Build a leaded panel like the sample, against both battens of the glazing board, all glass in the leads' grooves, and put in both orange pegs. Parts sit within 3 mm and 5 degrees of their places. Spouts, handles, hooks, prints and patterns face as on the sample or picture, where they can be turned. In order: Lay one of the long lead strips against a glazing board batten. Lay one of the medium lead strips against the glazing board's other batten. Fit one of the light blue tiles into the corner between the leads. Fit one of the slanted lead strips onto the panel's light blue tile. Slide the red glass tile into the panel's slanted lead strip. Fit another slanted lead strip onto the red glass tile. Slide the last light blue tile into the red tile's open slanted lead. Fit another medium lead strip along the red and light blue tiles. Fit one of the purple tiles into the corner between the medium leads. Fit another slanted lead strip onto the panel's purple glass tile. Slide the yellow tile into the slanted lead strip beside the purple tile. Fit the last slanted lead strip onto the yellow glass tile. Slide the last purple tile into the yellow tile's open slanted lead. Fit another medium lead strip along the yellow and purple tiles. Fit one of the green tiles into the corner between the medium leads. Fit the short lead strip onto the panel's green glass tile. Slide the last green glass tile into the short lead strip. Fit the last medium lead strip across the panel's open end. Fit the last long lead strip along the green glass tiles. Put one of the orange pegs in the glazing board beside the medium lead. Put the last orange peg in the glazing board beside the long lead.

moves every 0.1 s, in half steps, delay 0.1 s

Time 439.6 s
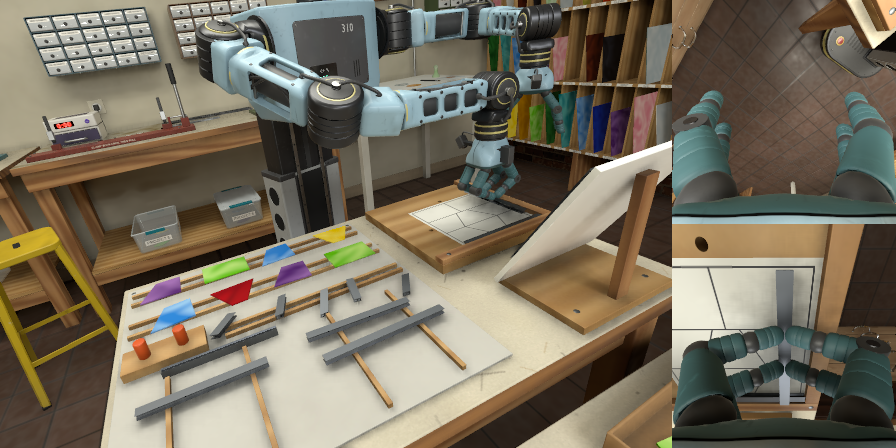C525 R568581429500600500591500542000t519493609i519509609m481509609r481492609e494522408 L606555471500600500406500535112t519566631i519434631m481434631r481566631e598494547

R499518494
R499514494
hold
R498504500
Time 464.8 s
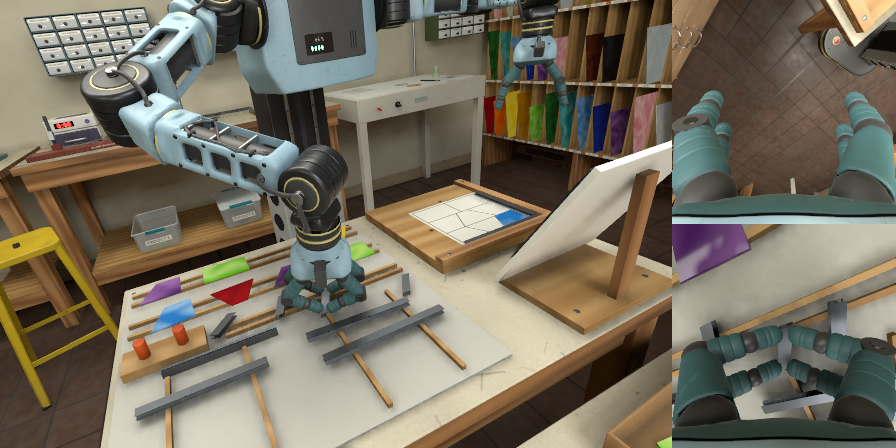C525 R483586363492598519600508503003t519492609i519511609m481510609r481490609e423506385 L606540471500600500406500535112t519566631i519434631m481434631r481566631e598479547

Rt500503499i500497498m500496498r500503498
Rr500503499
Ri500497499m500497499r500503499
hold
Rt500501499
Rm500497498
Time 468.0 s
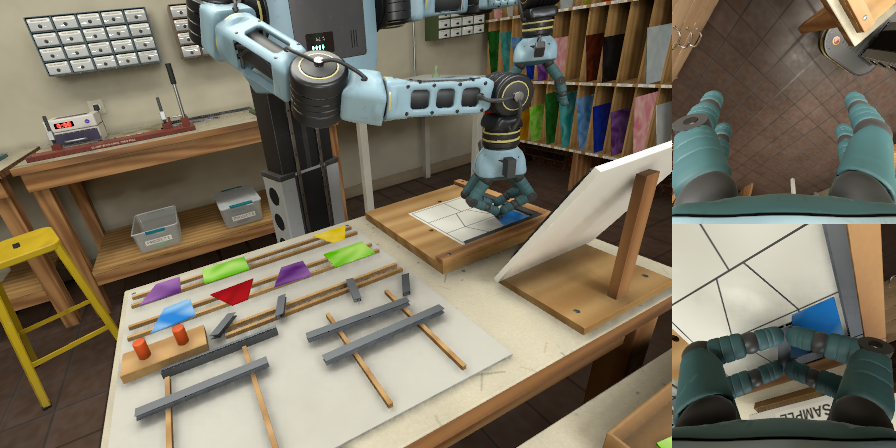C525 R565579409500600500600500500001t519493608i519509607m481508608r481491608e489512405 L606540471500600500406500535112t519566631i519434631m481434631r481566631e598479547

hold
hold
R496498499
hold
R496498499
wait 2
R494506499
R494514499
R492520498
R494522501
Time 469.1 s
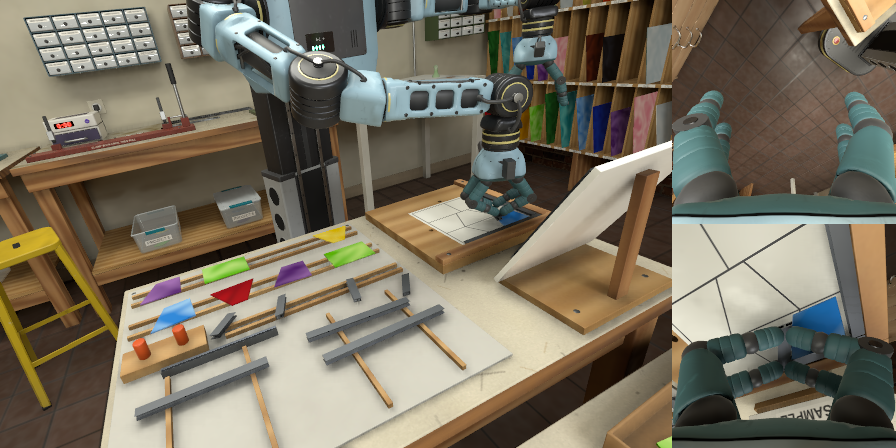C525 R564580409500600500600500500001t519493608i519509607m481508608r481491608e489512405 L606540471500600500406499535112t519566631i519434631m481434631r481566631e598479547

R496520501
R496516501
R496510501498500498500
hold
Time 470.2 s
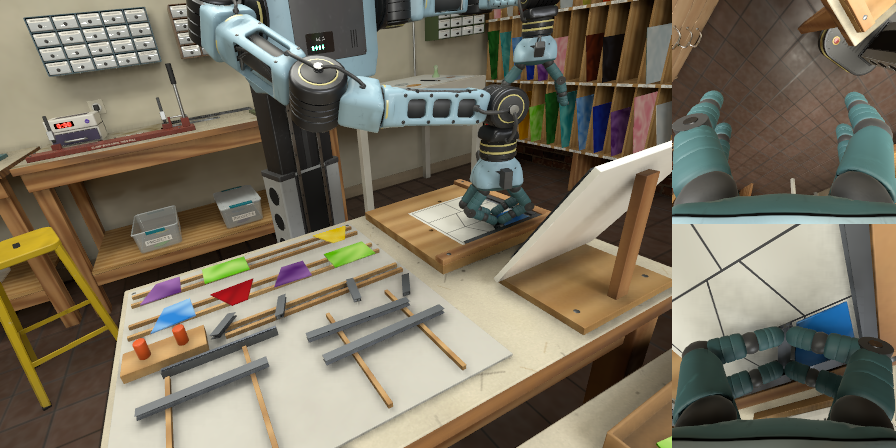C525 R564584409500600500600500500001t519493608i519509608m481508608r481491608e488514406 L606540471500600500406500535112t519566631i519434631m481434631r481566631e598479547

Rt500487500i500512500m500511500r500489500
Rt500486501i500515501m500512501r500489501
Rt500490501i500509501r500491501
Rt500496501i500503501
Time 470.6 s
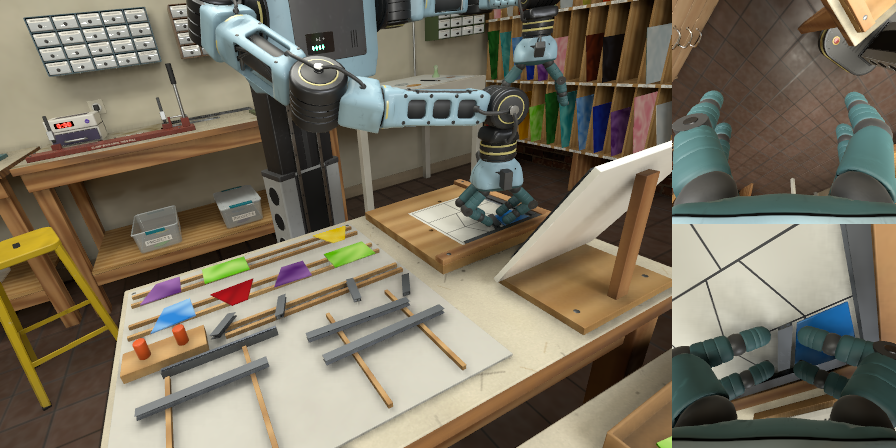C525 R564584409500600500600500500025t519480608i519521608m481518608r481482608e488514406 L606540471500600500406499535112t519566631i519434631m481434631r481566631e598479547

Rm500504501
hold
R498500500500500498500
R498498500501500494500m500503501e494498489
R498498500500500488500
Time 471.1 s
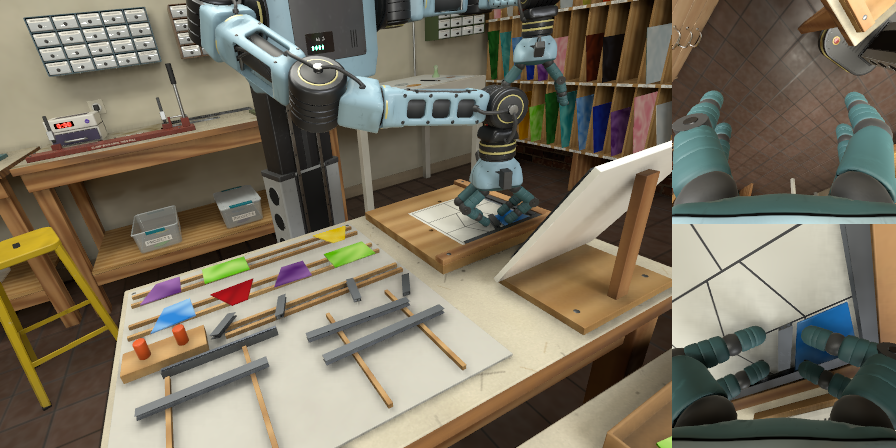C525 R564584409501600499600499500028t519478609i519522609m481521608r481478609e488514406 L606540471500600500406500535112t519566631i519434631m481434631r481566631e598479547

R498496498500500480500m500503502
R498496500501500474500
R498494500502500470500
R504494501502500472500
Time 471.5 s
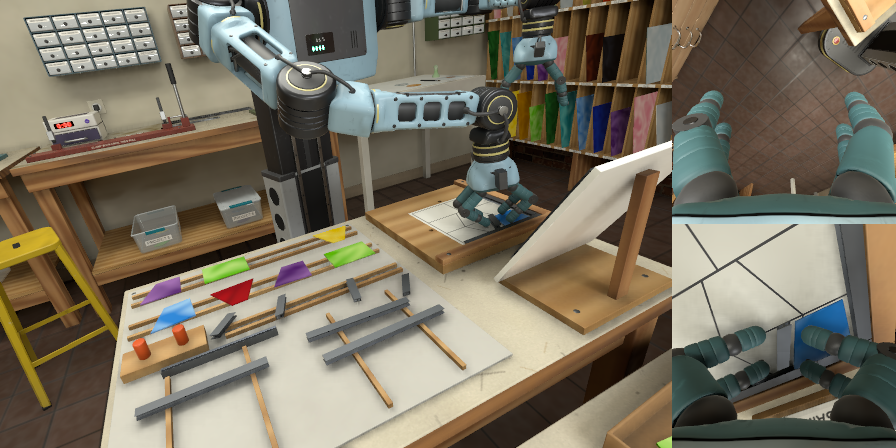C525 R565583408512599499599488500028t519478609i519522609m481523609r481478609e484515402 L606540471500600500406499535112t519566631i519434631m481434631r481566631e598479547

R516496503502500480500m500499500
R526496503500500488500
R530496502m500498499
R531498500
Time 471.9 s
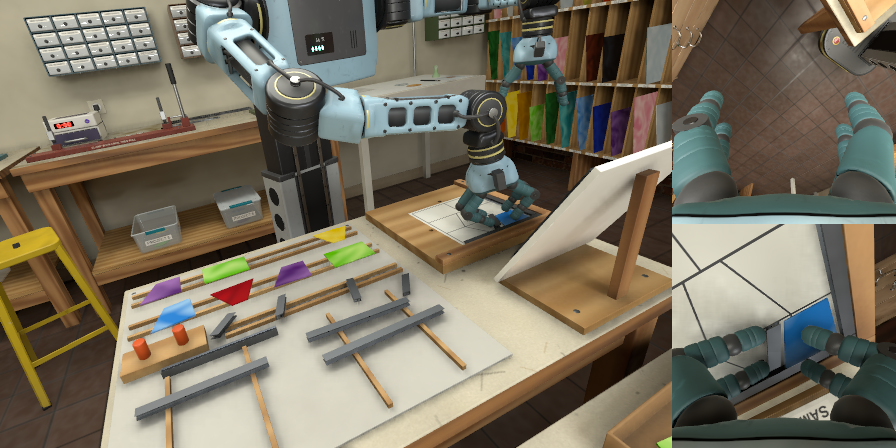C525 R567583409522598500598478499028t519478609i519522609m481523610r481478609e479517400 L606540471500600500406500535112t519566631i519434631m481434631r481566631e598479547

R527498499
R518498500
hold
R498498502
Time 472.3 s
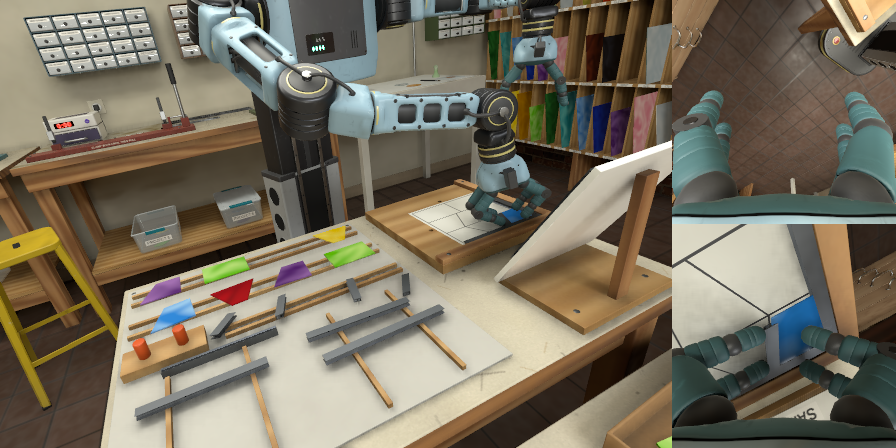C525 R572583408523597500597477499028t519478609i519522609m481522609r481478609e484516403 L606540471500600500406499535112t519566631i519434631m481434631r481566631e598479547

R484496501
R478490500
R477482501
R484480501
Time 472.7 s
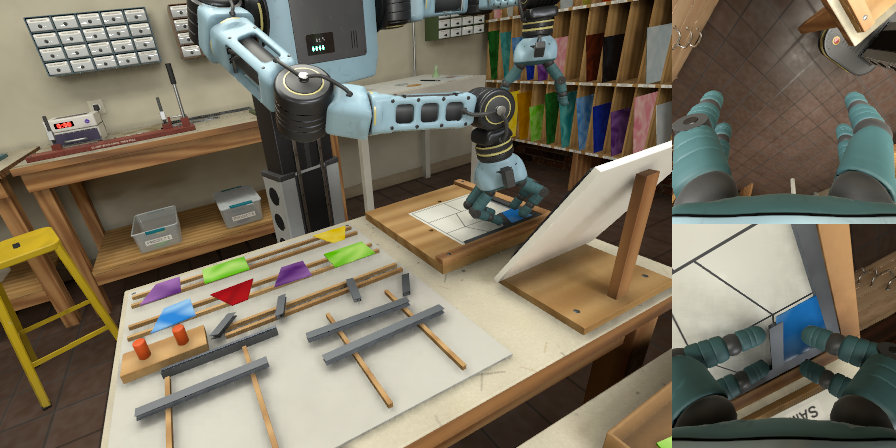C525 R571582408523597500597477500028t519478609i519522609m481522609r481478609e482516402 L606540471500600500406499535112t519566631i519434631m481434631r481566631e598479547

hold
hold
hold
hold
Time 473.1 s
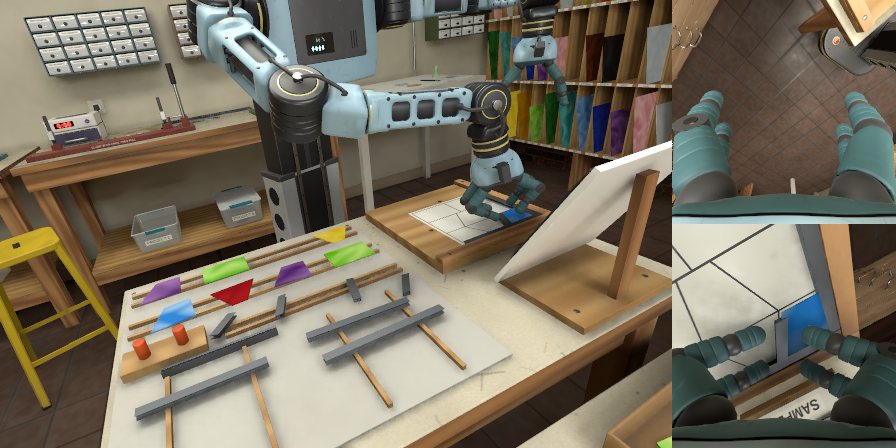C525 R569580409523597500597477500028t519478609i519522609m481522609r481478609e481516400 L606540471500600500406499535112t519566631i519434631m481434631r481566631e598479547

R490484498500492500500t500496502i500505502m500504502r500496502
R479472494498480502500t500487509i500513509m500513509r500487509
R444470483495466503500t500488508m500512508
R408476473493452503500
R369484461493438505500e388486430
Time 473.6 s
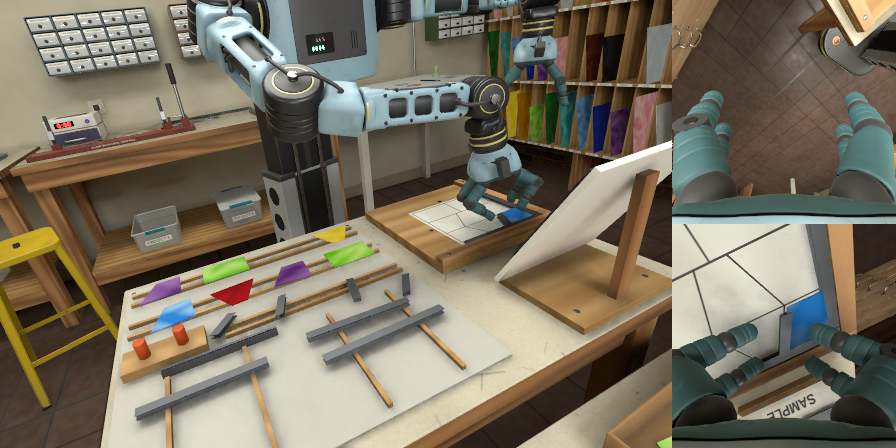C525 R566577408522597501597478508047t519468616i519531615m481531616r481469615e478515397 L606540471500600500406499535112t519566631i519434631m481434631r481566631e598479547

R340488453493428507500e366478428
R324490450493420507500i500501500e352468435
R317490448492418509500e343462448
R315492448492416509500e344454462
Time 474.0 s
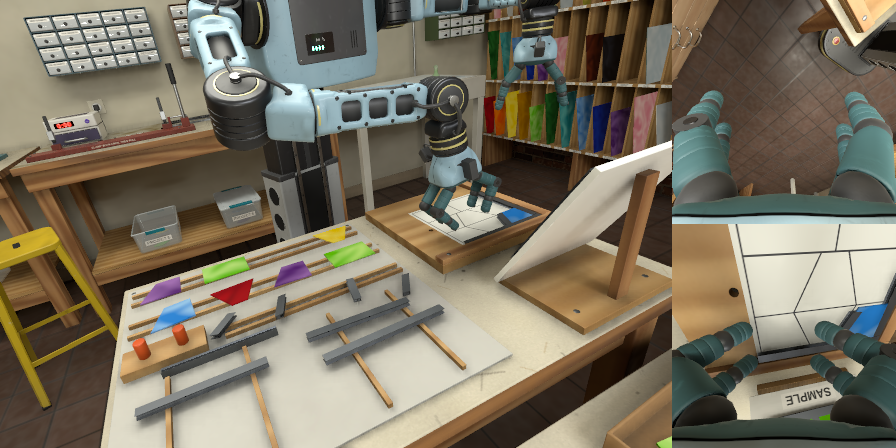C525 R544575401520598503588481543053t519465617i519534618m481534617r481465618e458513386 L606540471500600500406499535112t519566631i519434631m481434631r481566631e598479547

R315494448490416508500e346446477
R315496448490416508500
R315498448490416508500
R315502448492416509500
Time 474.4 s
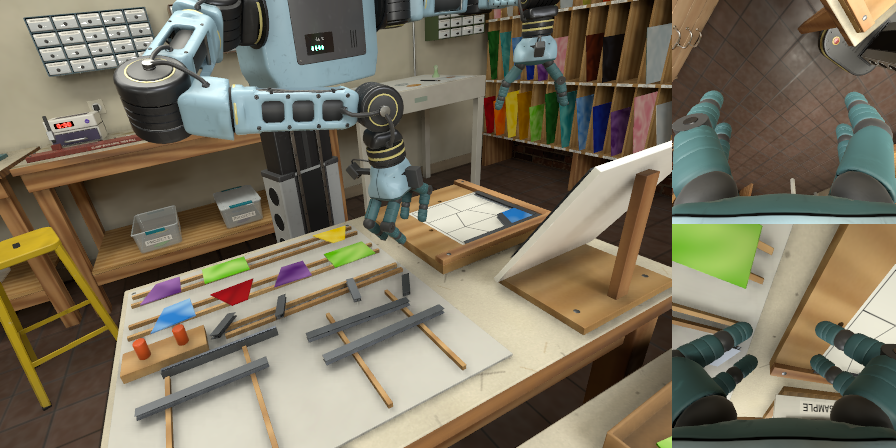C525 R515574393514599506561487578053t519465617i519535618m481534617r481465618e433505382 L606540471500600500406499535112t519566631i519434631m481434631r481566631e598479547

R317504448492416509500
R317508448492416509500
R317510448490418508500
R317510448490418508500
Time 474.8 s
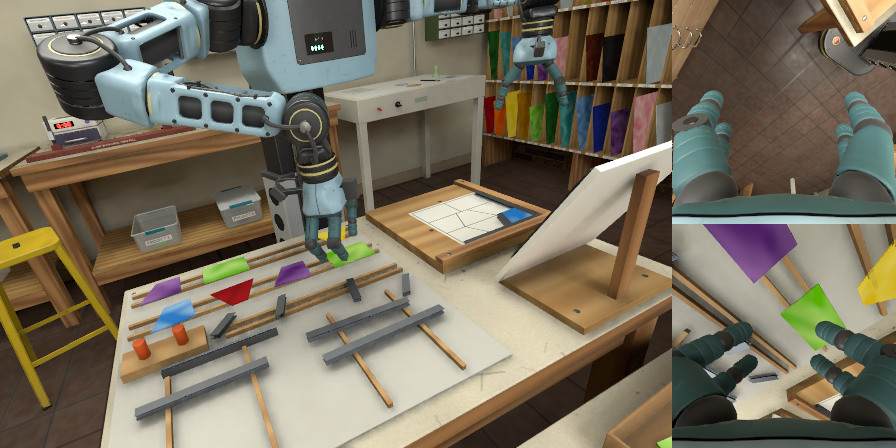C525 R486574385508600506520493598053t519465617i519535618m481534617r481465618e410494386 L606540471500600500406499535112t519566631i519434631m481434631r481566631e598479547

R319512449491420506500
R334510454491424506500
R353508460491434506500
R388506469493448505500
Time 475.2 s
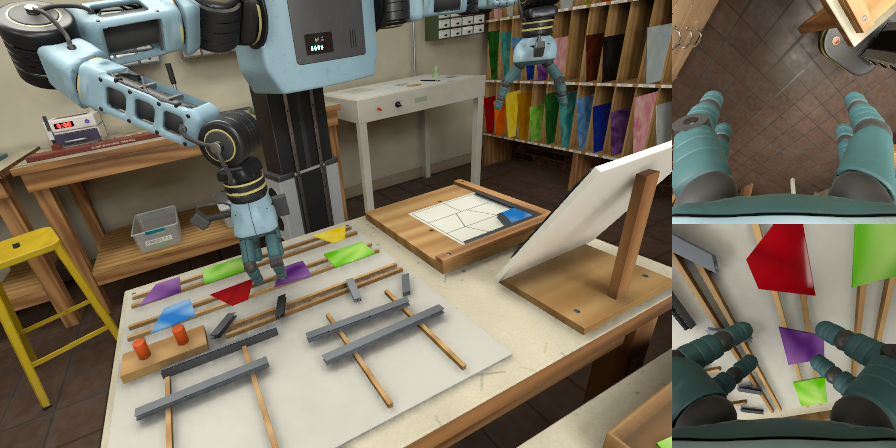C525 R458576376503600503476498597053t519465617i519535618m481534617r481465618e394483397 L606540471500600500406500535112t519566631i519434631m481434631r481566631e598479547

R419504477495462505500
R453502488
R476500495
hold
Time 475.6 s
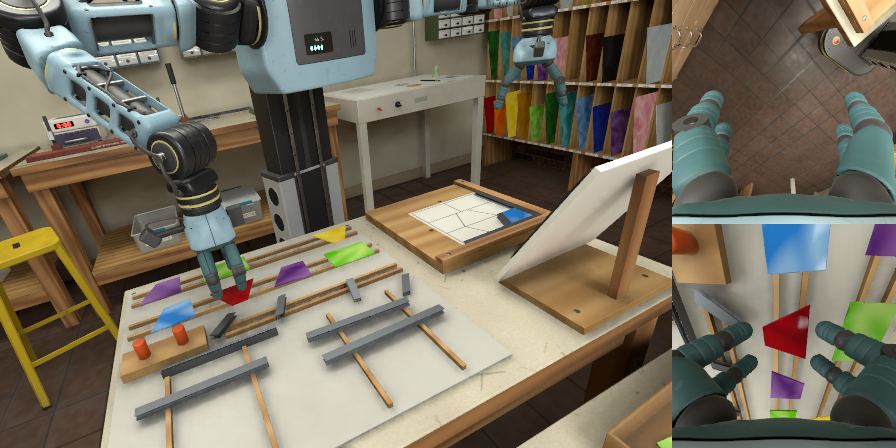C525 R444577372501600501455500589053t519465617i519535618m481534617r481465618e389477402 L606540471500600500406500535112t519566631i519434631m481434631r481566631e598479547

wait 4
R500500502
R502500502
hold
hold
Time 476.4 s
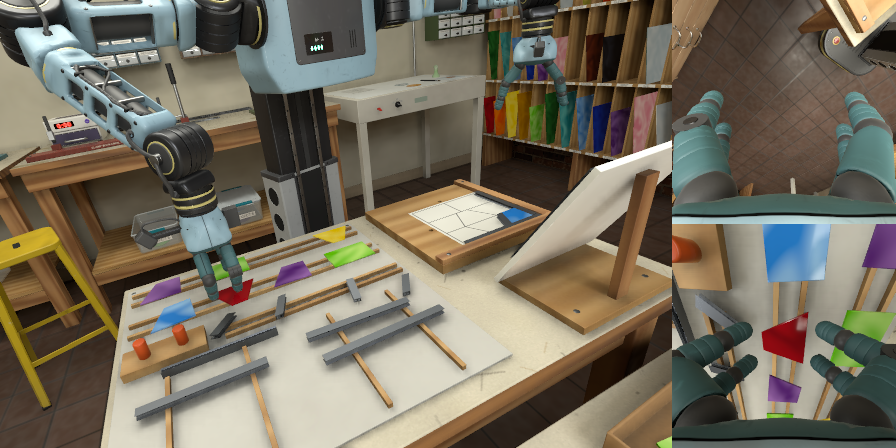C525 R442577372500600500452500588053t519465617i519535618m481534617r481465618e389476402 L606540471500600500406500535112t519566631i519434631m481434631r481566631e598479547

hold
R499512504
R501526504
R502538502
R500542502
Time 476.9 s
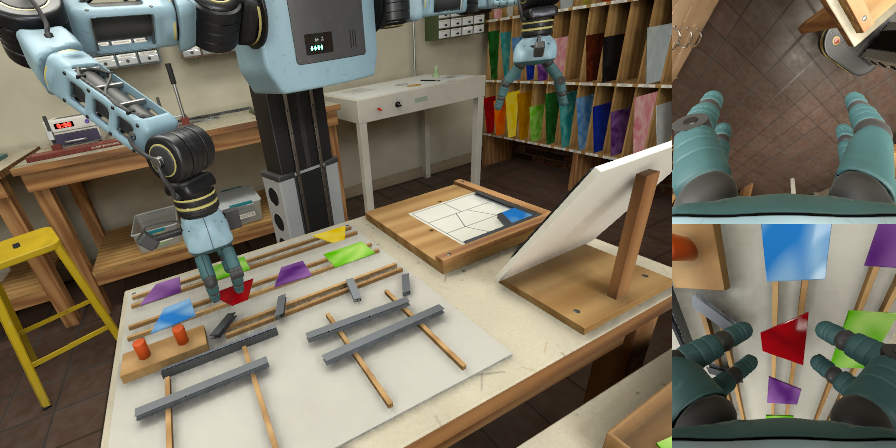C525 R442579372500600500452500588053t519465617i519535618m481534617r481465618e389477402 L606540471500600500406500535112t519566631i519434631m481434631r481566631e598479547

R500538502
R500530502
R500518502
hold
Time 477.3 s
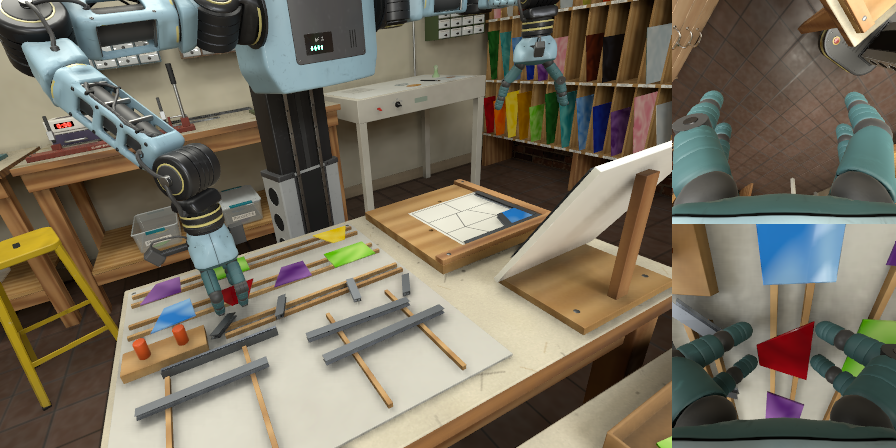C525 R442585372500600500452500588053t519465617i519535618m481534617r481465618e391480399 L606540471500600500406500535112t519566631i519434631m481434631r481566631e598479547

hold
hold
hold
Rt500501500i500498500m500498500r500502500
Rt500504499i500494499m500495499r500506499
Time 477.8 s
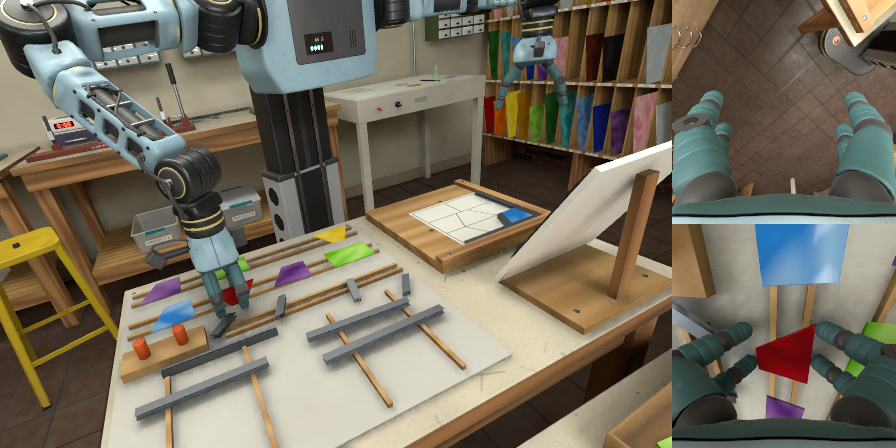C525 R442586372500600500452500588053t519465617i519535617m481534617r481465617e392481399 L606540471500600500406500535112t519566631i519434631m481434631r481566631e598479547

hold
Rm500495499
R498502502i500497499m500496499r500505499
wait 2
R498502502500500500500
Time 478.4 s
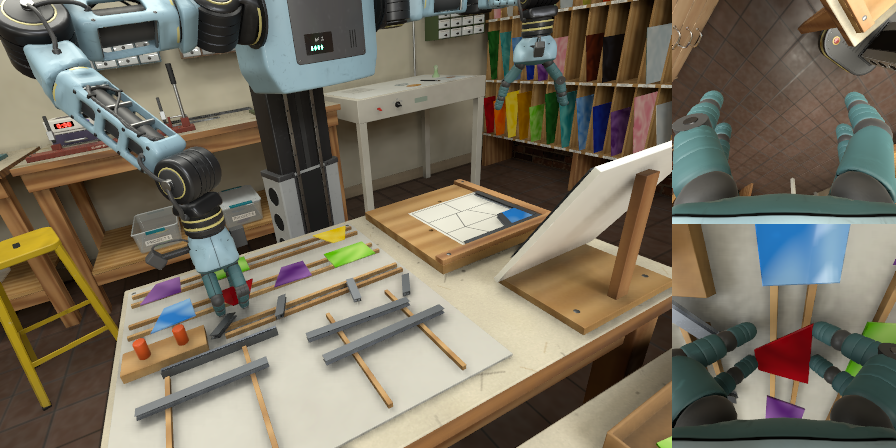C525 R442586372500600500452500588046t519469616i519531617m481532617r481466617e392481399 L606540471500600500406500535112t519566631i519434631m481434631r481566631e598479547

hold
hold
R498500502
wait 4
R500484502
R504466503
R525446509
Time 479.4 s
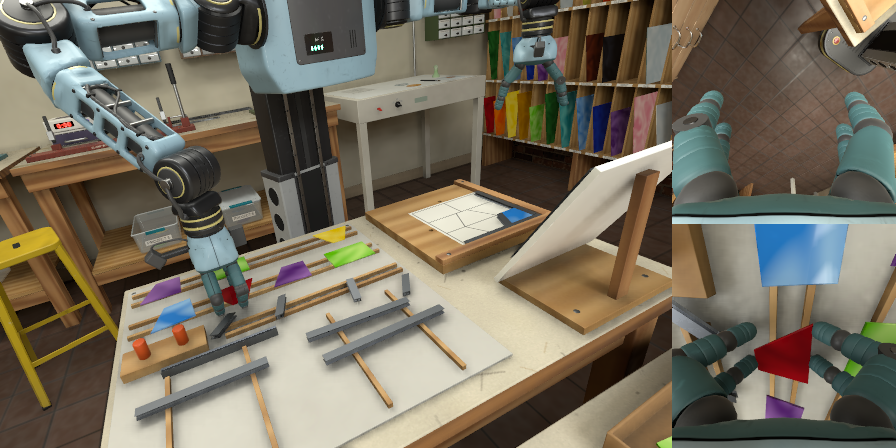C525 R442585372500600500452500588046t519469616i519531617m481532617r481466617e391480399 L606540471500600500406500535112t519566631i519434631m481434631r481566631e598479547

R551438519
R594448531500502500500
R630466545
R653480552
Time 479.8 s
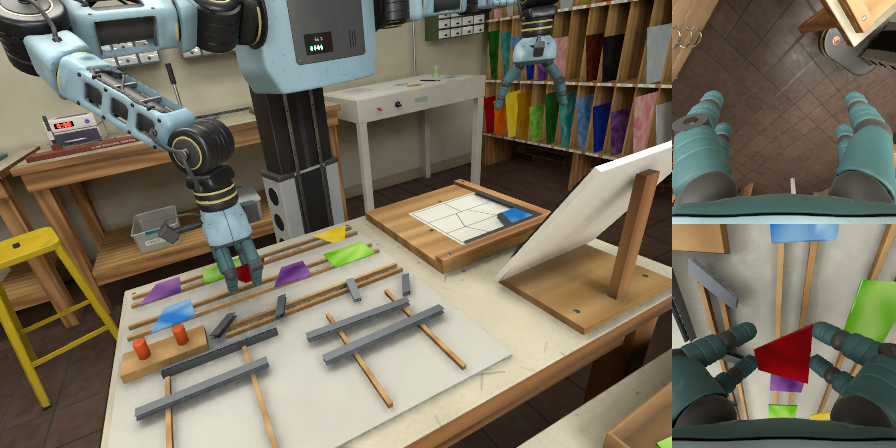C525 R452577375500600500453500588046t519469616i519531617m481532617r481466617e391479400 L605540471500600500406500535112t519566631i519434631m481434631r481566631e598479547

R666486556500502500500
R670488559500504498500
R669490561e628580440
R669492561
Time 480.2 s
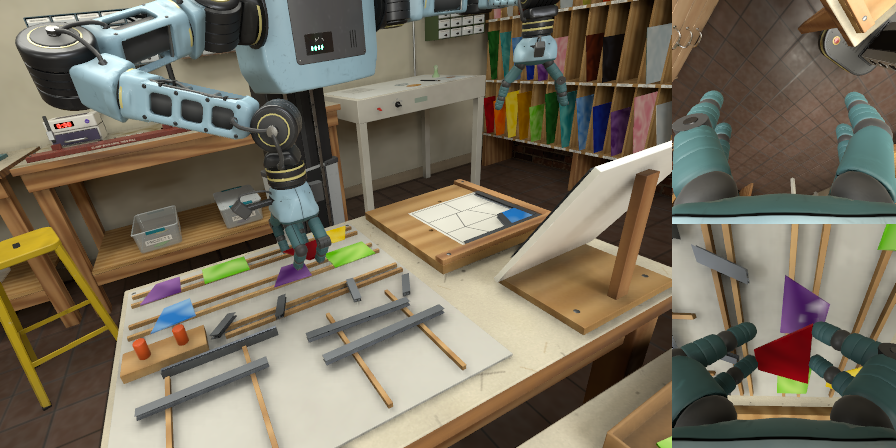C525 R478575383500600500454499589046t519469616i519531617m481532617r481466617e404492390 L606540471500600501406500535112t519566631i519434631m481434631r481566631e598479547

R669496561498502500500
R672500559498502500500
R672504559
R671506561500504498500
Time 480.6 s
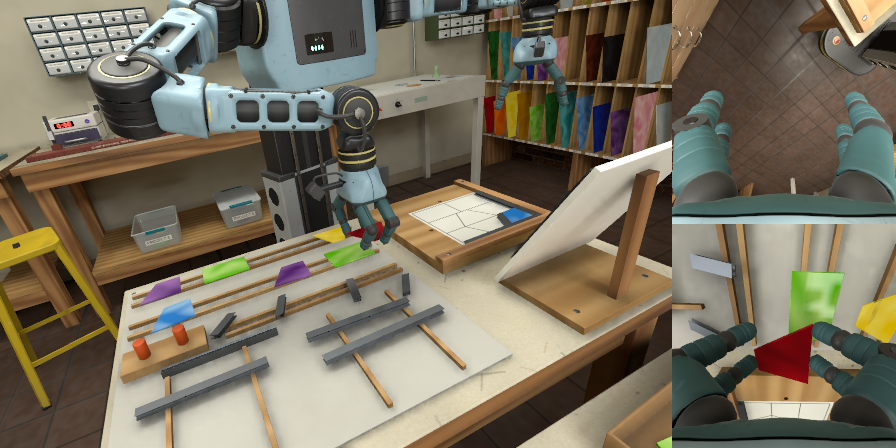C525 R505575392499600500456500590046t519469616i519531617m481532617r481466617e428504382 L606540471500600501406500535112t519566631i519434631m481434631r481566631e598479547

R669510561
R667512561
R665514560498502498500
R650512555498502498500
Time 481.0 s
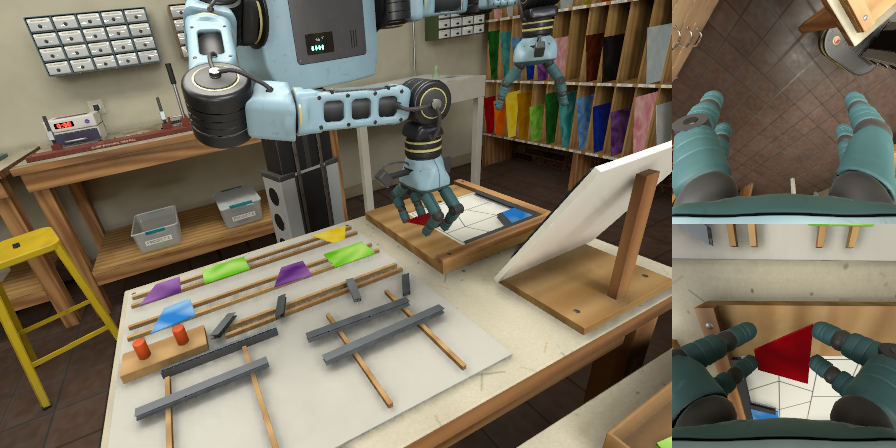C525 R529576400499600500457499590046t519469616i519531617m481532617r481466617e455511385 L606540471500600501406500535112t519566631i519434631m481434631r481566631e598479547

R629510547
R599508534
R569506524
R538504514
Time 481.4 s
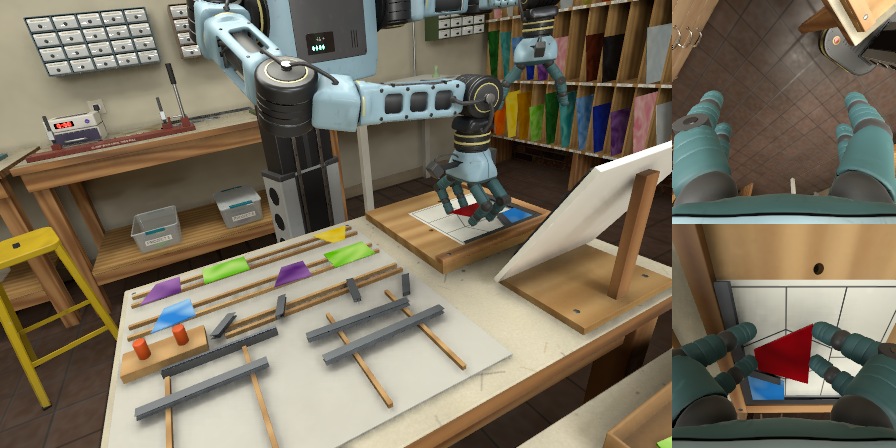C525 R553578408498600500458499591046t519469616i519531617m481532617r481466617e477512395 L606540471500600500406500535112t519566631i519434631m481434631r481566631e598479547

hold
hold
R500500500500502498500
hold
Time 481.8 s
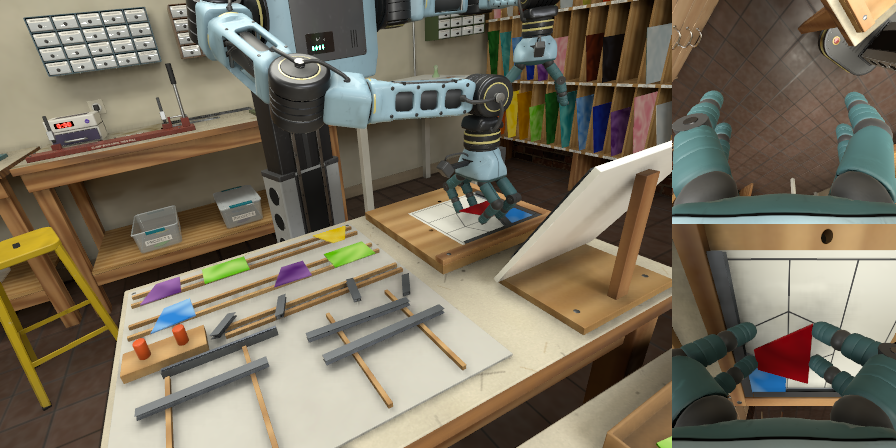C525 R557579409499600500458500591046t519469616i519531617m481532617r481466617e482512398 L606540471500600500406500535112t519566631i519434631m481434631r481566631e598479547

hold
hold
R494506501500502500500
R493512503500504500500
R493520503
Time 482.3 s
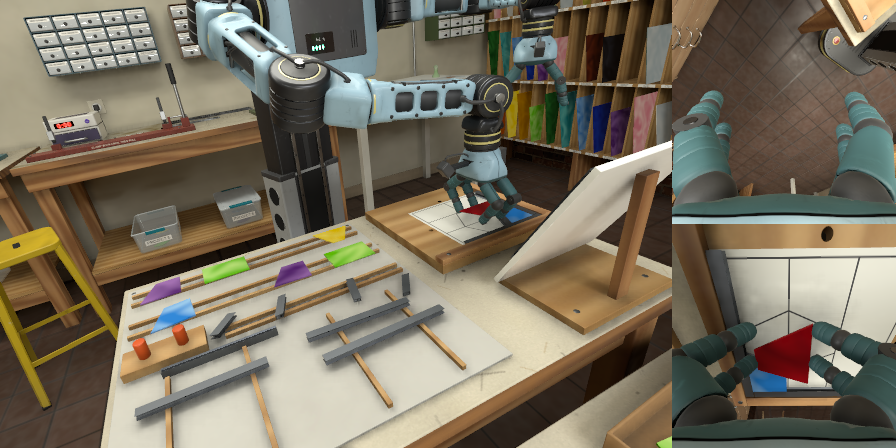C525 R557579409500600500459500591046t519469616i519531617m481532617r481466617e482512398 L606540471500600500406499535112t519566631i519434631m481434631r481566631e598479547

R493522503500504498500
R496520501
R496516499
hold
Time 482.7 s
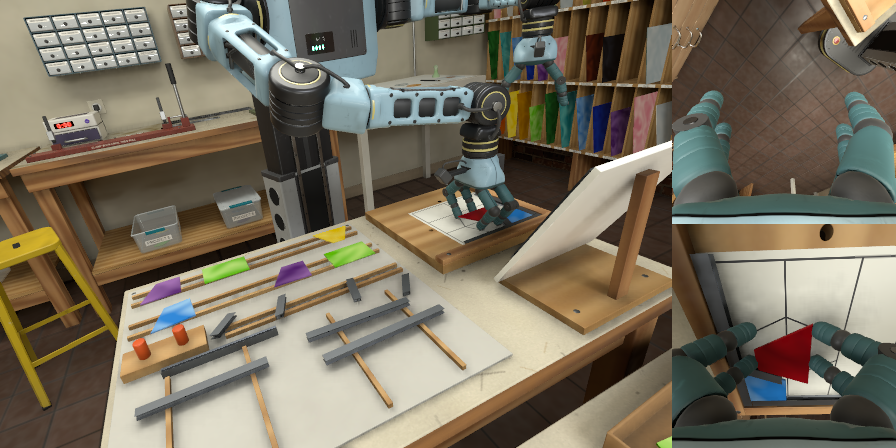C525 R556582410500600500461500592046t519469616i519531617m481532617r481466617e481513399 L606540471500600500406499535112t519566631i519434631m481434631r481566631e598479547

hold
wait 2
R498500500
hold
hold
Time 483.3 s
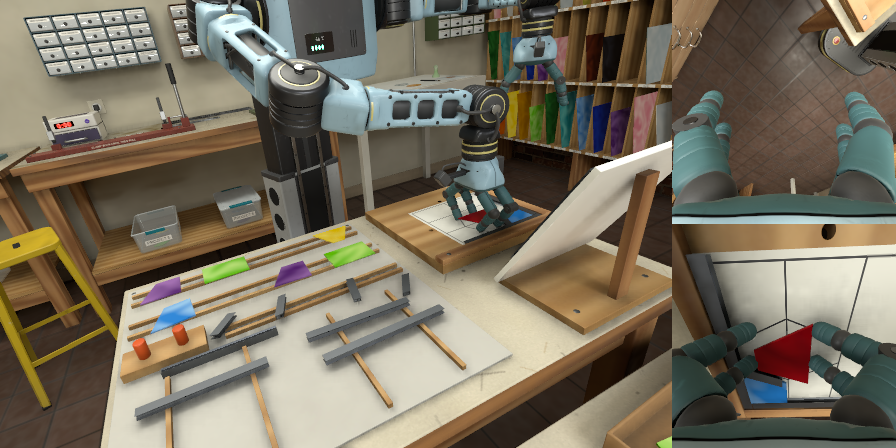C525 R556583410501600500461500592046t519469616i519531616m481532617r481466617e481514399 L606540471500600500406500535112t519566631i519434631m481434631r481566631e598479547

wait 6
Rt500498500i500500501m500499500r500503500
Rt500496502i500503502m500502502r500499502
Rt500495502i500505502m500504502r500497502
Rt500496502i500506502m500504502
Rt500496502i500506502m500504502
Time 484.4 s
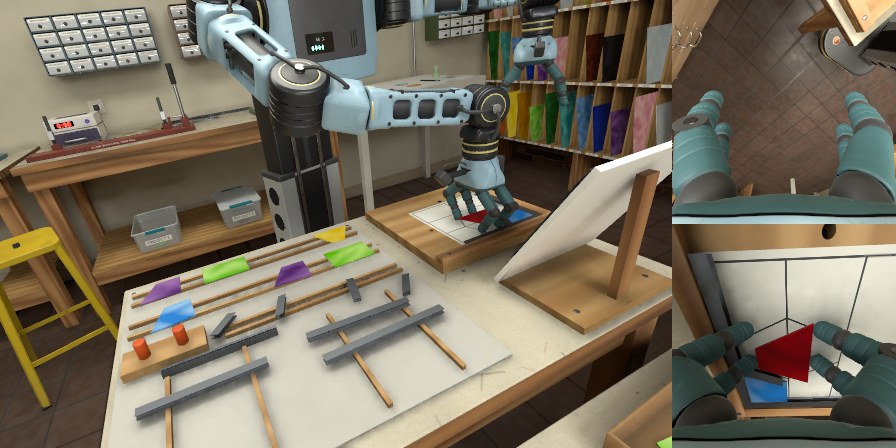C525 R556583410500600500461500592050t519466618i519533617m481534618r481465618e481514399 L606540471500600500406500535112t519566631i519434631m481434631r481566631e598479547

Rm500504502r500497502
R496504501496500499500t500497501m500504501r500498501
R496502501491498496500t500497501i500504501m500504501
R498498502483498492500
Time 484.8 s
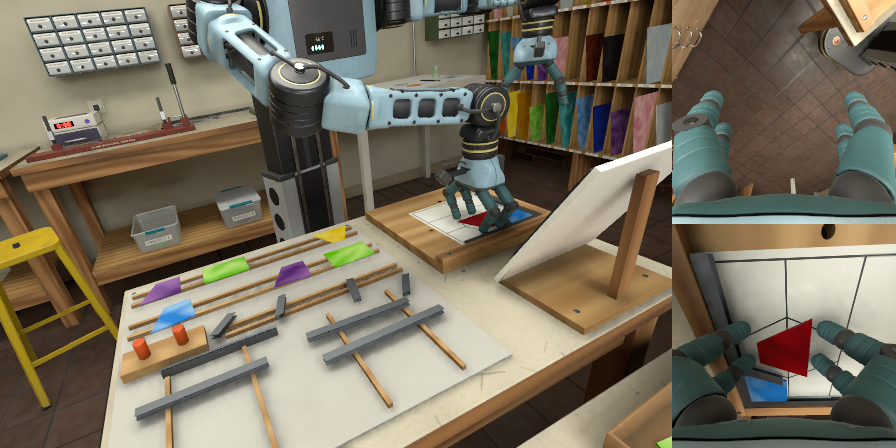C525 R556582410501600499461501592057t519463619i519536619m481536619r481463619e481513399 L606540471500600500406500535112t519566631i519434631m481434631r481566631e598479547

R498494502478496489500t500500499m500504501r500500499
R498492502474496489500t500501499
R501492496476496489500i500503501
R506494483
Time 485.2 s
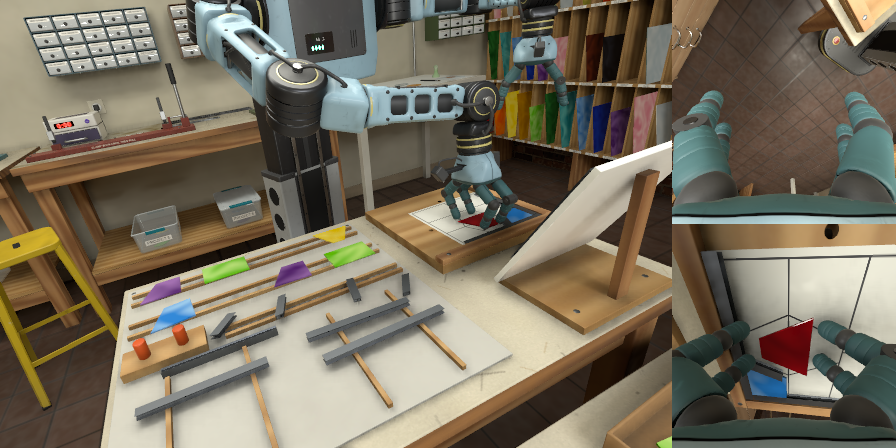C525 R557581410506599488459513590058t519463619i519537619m481537619r481463619e480513398 L606540471500600500406500535112t519566631i519434631m481434631r481566631e598479547

R512496470i500502501
R513498464
R513500464i500500501
R512500470i500499500m500500499
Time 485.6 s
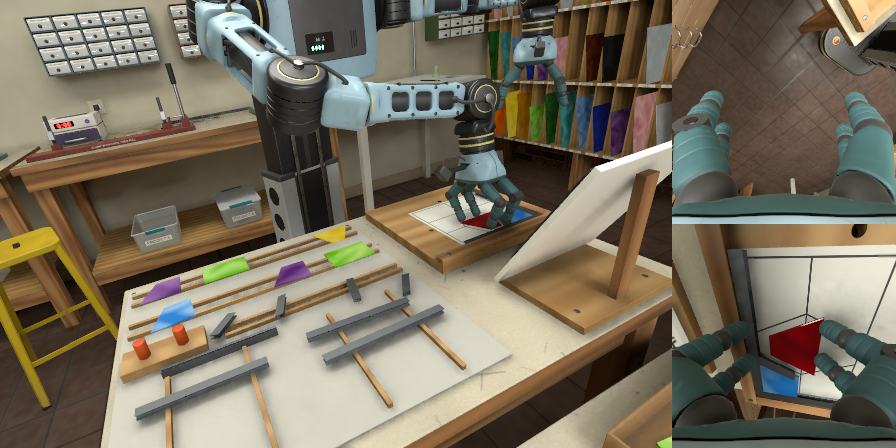C525 R559580405507598484459518589060t519463619i519539620m481539620r481463619e481512398 L606540471500600500406500535112t519566631i519434631m481434631r481566631e598479547

R509500475m500499499
Rm500498499
R501500494i500498499
R494498507
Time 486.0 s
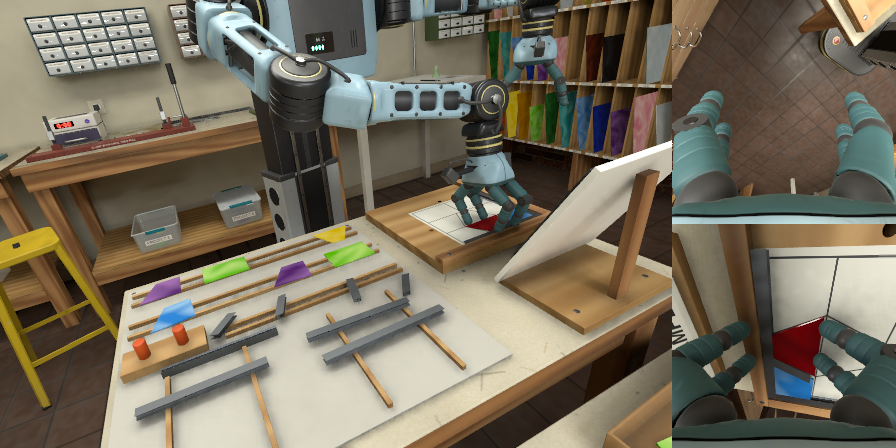C525 R560580402507598483459518589059t519463619i519539620m481537619r481463619e482512398 L606540471500600500406500535112t519566631i519434631m481434631r481566631e598479547

R491494516
R488486518
R491480514498500500500
R493482507
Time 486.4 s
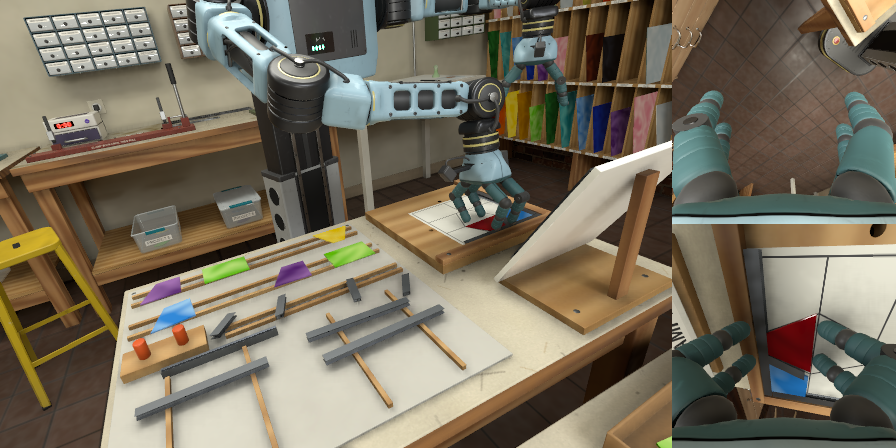C525 R560580404508598483459519589058t519463619i519537619m481537619r481463619e481512398 L606540471500600500406499535112t519566631i519434631m481434631r481566631e598479547

R495488503
hold
hold
hold
hold
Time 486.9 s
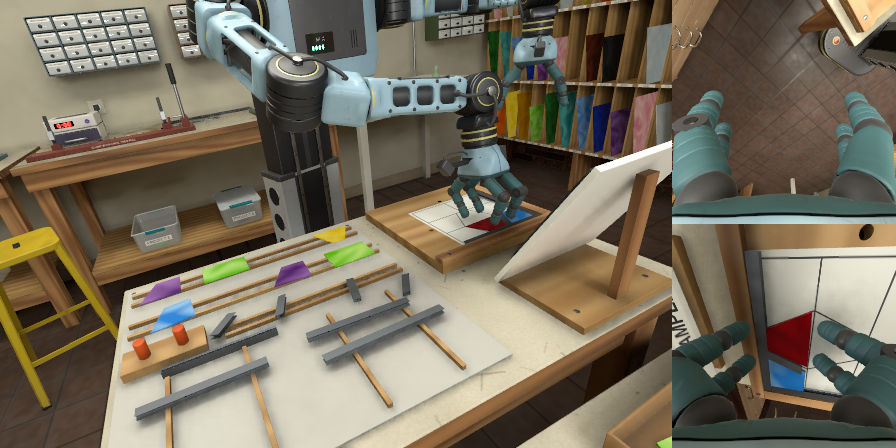C525 R559577404508598482459519589058t519463619i519537619m481537619r481463619e481511397 L606540471500600500406500535112t519566631i519434631m481434631r481566631e598479547

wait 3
R479498492502508498500t500510493i500490493m500490493r500509493
R460496484502520498500t500512491i500488491m500488491r500512491
R431492470505538497500t500511491i500489491m500489491r500511491
R403490456505556497500t500509496i500491495m500491495r500509495
R375488442507574495500t500500499i500499500m500499500r500501500
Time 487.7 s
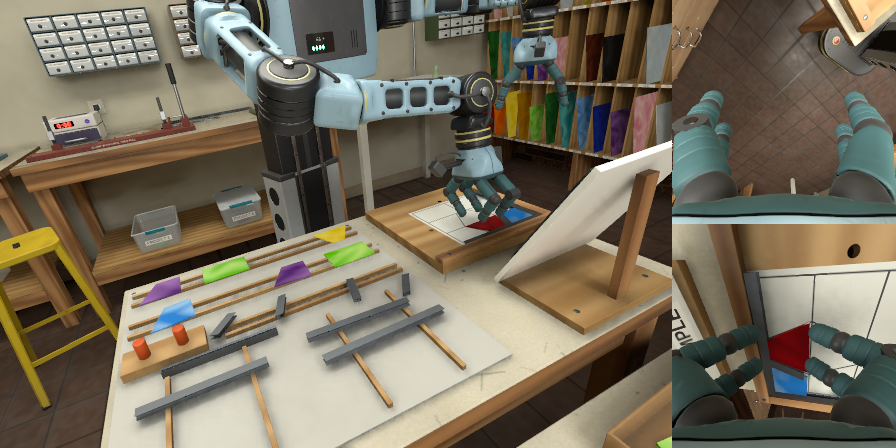C525 R556577403507598483465519592039t519473612i519528613m481528613r481472613e476512394 L606540471500600500406499535112t519566631i519434631m481434631r481566631e598479547

R353488431509588496500t500502498i500496498m500496498r500504498
R340490424511596496500t500503499i500495499m500496499r500504499
R332494423511600496500t500503499i500496498m500496498r500503498e345492468
R330498422511600496500t500502499i500497498m500497498r500503498e343482478
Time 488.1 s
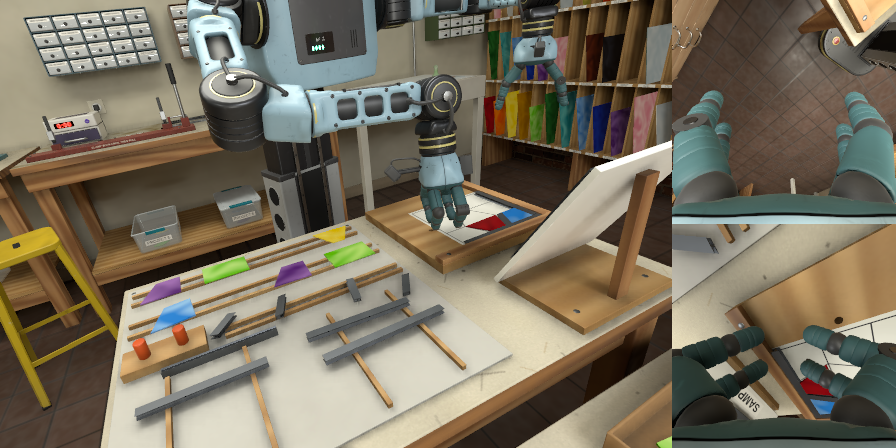C525 R537575394504599485504515599030t519477609i519523610m481523610r481477610e457514387 L606540471500600500406499535112t519566631i519434631m481434631r481566631e598479547

R328500420509600496500t500502501i500499500m500498500r500502500
R328504420511602496500t500501500i500498499m500498499r500502499
R328508420511602496500t500501500i500497499m500497499r500503499
R330512422511602496500i500499500m500499500r500501500
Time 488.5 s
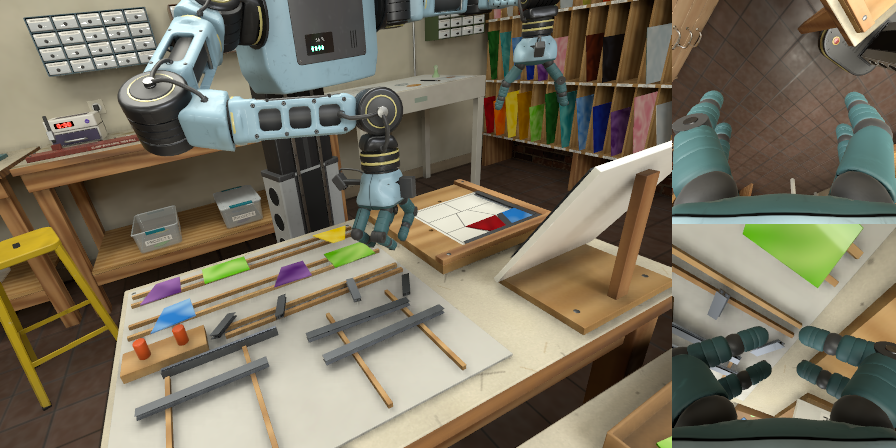C525 R510575382500599489555509583023t519480608i519520608m481520608r481480608e431510385 L606540471500600500406499535112t519566631i519434631m481434631r481566631e598479547

R334514423509598496500t500502499i500498499m500498499r500502499
R347514430509590496500t500500501i500501502m500501502r500499502
R366514438507578495500i500501501
R397510453505562497500
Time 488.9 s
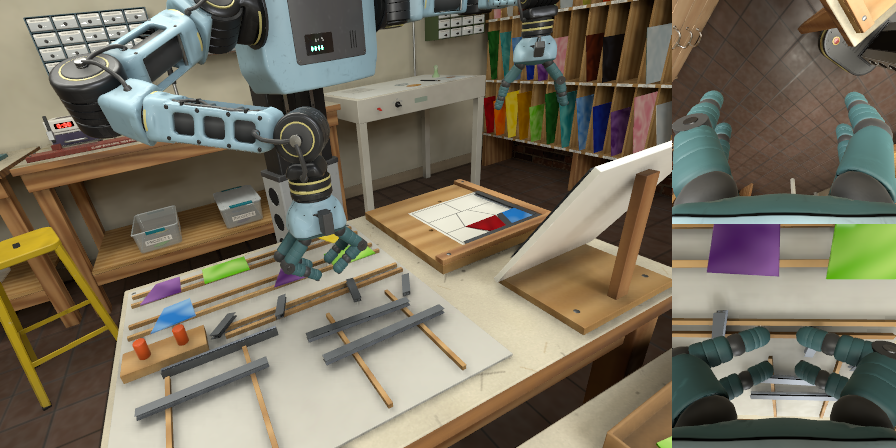C525 R481578369499600497593502536020t519482608i519518608m481518608r481482608e410501389 L606540471500600500406500535112t519566631i519434631m481434631r481566631e598479547

R427508467504544499500
R457504481502526500500
hold
hold
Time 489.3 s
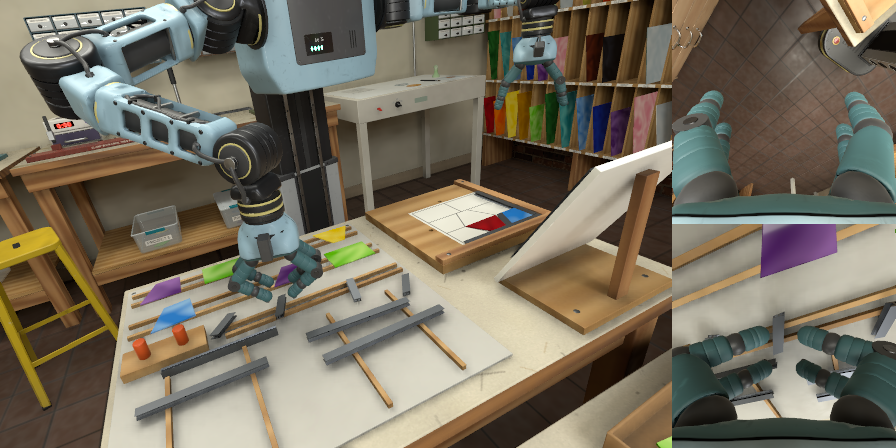C525 R468579362500600500600500510022t519481609i519519609m481519609r481481609e403495391 L606540471500600500406500535112t519566631i519434631m481434631r481566631e598479547

hold
hold
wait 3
R502500502
hold
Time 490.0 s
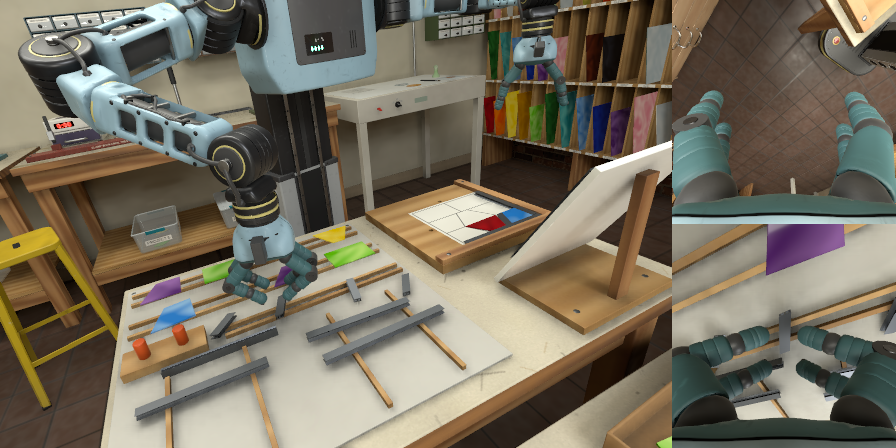C525 R466579362500600500600500506022t519481609i519519609m481519609r481481609e402495392 L606540471500600500406500535112t519566631i519434631m481434631r481566631e598479547

hold
hold
R498512502500502498500
R497524504
R497532504
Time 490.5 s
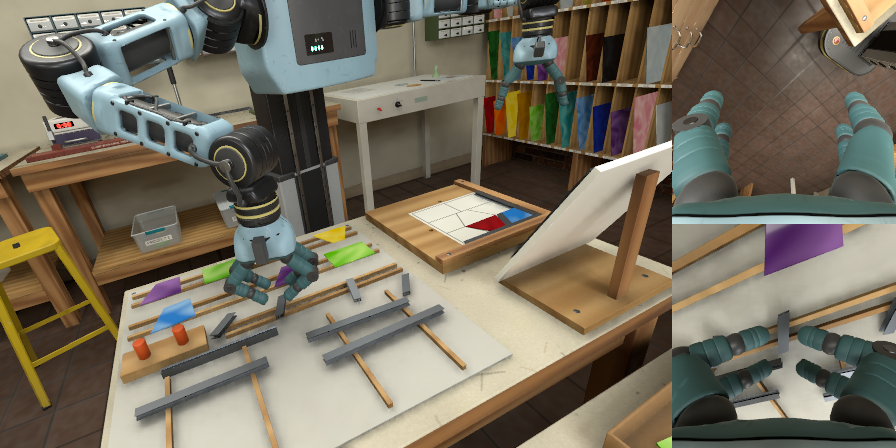C525 R466580362500600500600500506022t519481609i519519609m481519609r481481609e402495392 L606540471500600500406500535112t519566631i519434631m481434631r481566631e598479547

R497532504
R500522502
R500512502
hold
